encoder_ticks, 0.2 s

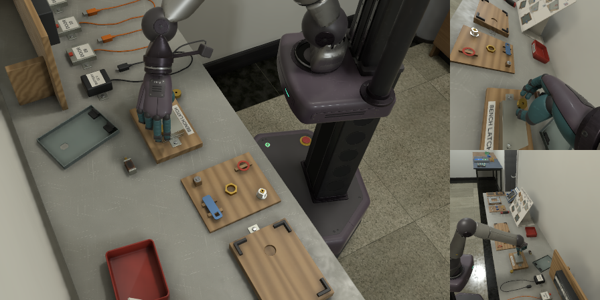R joints 15 29 37 100 23 41 -78, 491 218 61, 0 -1 -100, 20 98 -1, 30, tips 15 24 125, 23 69 125, 6 69 126, -10 40 66, -22 39 60. Torso joints 591. Base. Camera 526 983 1013, -14 -58 -80, -99 16 6
2218,2376,2475,3182,2312,2512,1162,30,15,24,125,23,69,125,6,69,126,-10,40,66,-22,39,60,591,0,0,2048

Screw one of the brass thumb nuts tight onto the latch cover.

2208,2508,2526,3013,2189,2788,936,30,15,24,125,23,69,125,6,69,125,-10,40,66,-21,39,60,591,0,0,2048
